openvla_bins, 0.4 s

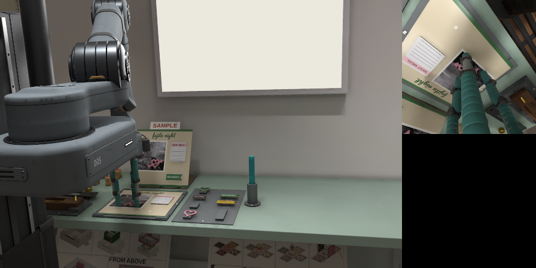R -212 195 1258, 5 98 21, -27 22 -94, 52. Base. Camera 463, -5 -98 -21

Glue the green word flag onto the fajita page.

163 102 125 128 126 128 104 128 128 128
